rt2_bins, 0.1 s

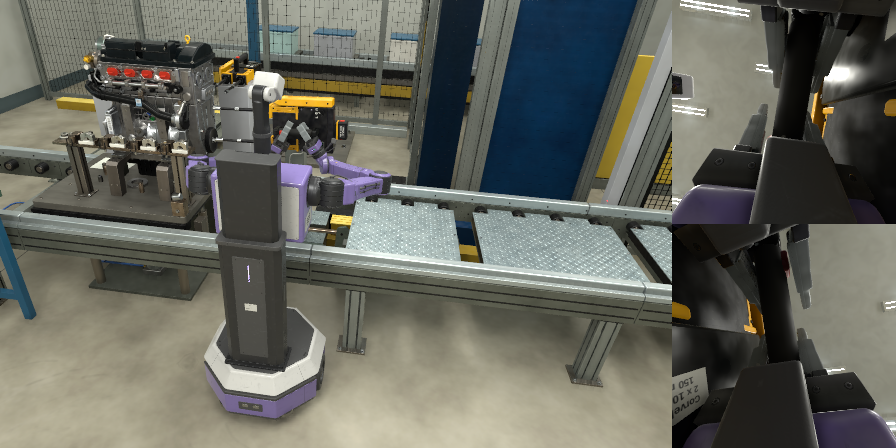R 538 -41 543, 6 59 81, -100 0 8, 37. L 530 18 541, -6 -47 88, 100 1 8, 45. Base. Camera -1453 -455 1247, 85 10 -51, 14 -99 4

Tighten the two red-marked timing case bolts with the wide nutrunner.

0 129 133 130 129 123 128 181 129 133 130 131 121 127 139 128 128 128
